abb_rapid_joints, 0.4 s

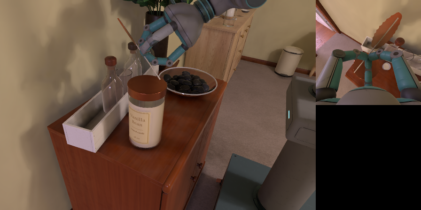R joints -36 -18 40 103 -1 2 123, 576 323 308, 64 47 -61, 24 -88 -42, 1, tips 0 -12 161, 8 6 162, -8 5 162. Camera 291 798 522, 35 -75 -56, -88 -47 6
MoveAbsJ [-36.3,-17.7,40.4,103.3,-0.8,1.8,123.1], vmax, fine, tool0;
g_MoveTo 1.5;
Set_thumb [0.0,-11.6,161.0];
Set_index [8.3,6.0,161.6];
Set_middle [-8.4,4.9,161.5];

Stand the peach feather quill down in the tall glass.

MoveAbsJ [-28.5,-16.6,43.7,105.7,3.8,-20.5,111.9], vmax, fine, tool0;
g_MoveTo 0.0;
Set_thumb [0.0,-7.8,158.7];
Set_index [4.0,2.4,157.6];
Set_middle [-3.9,2.0,157.5];
